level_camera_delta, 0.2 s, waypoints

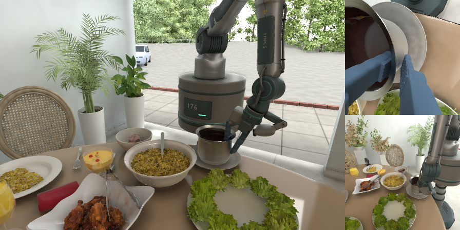R 212 373 679, -31 93 20, 79 37 -50, 12. Camera 438, 0 34 94, 100 1 0

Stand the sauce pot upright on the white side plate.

R500500500500500500520
